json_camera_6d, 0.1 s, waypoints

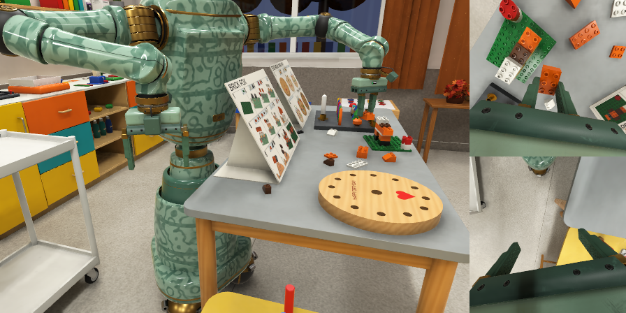R -172 13 709, 1 93 36, 99 -5 11, 110. L 465 -156 1114, 1 93 36, -96 11 -24, 30. Base. Camera 1110, -1 -94 -35
{"right": {"position": [-0.172, 0.013, 0.709], "rotation": [-0.120, -0.354, 0.928, 0.993, -0.053, 0.108], "gripper": 0.110}, "left": {"position": [0.465, -0.156, 1.114], "rotation": [0.266, 0.341, -0.902, -0.964, 0.108, -0.243], "gripper": 0.030}, "base": [0.000, 0.000, 0.000]}

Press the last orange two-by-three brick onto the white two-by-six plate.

{"right": {"position": [-0.172, 0.013, 0.709], "rotation": [-0.120, -0.354, 0.928, 0.993, -0.053, 0.108], "gripper": 0.110}, "left": {"position": [0.488, -0.163, 1.092], "rotation": [0.103, 0.354, -0.929, -0.995, 0.051, -0.091], "gripper": 0.000}, "base": [0.000, -0.001, 0.000]}
